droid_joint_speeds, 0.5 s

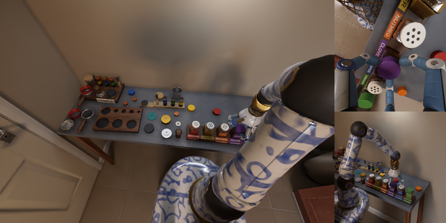R joints 21 15 -8 123 3 43 -31, 378 -167 911, -3 2 -100, 100 0 -3, 48, tips 0 -35 136, 27 14 133, -27 14 133. Torso joints 504. Base. Camera 12 159 1519, 58 7 -81, 11 -99 0

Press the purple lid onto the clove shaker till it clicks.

[-0.01, -0.13, -0.01, 0.04, -0.01, 0.02, 0.01, 0.62, 0.000, 0.003, -0.004, 0.002, 0.003, 0.002, -0.001, 0.003, 0.000, 0.000, 0.000, 0.000, 0.000]
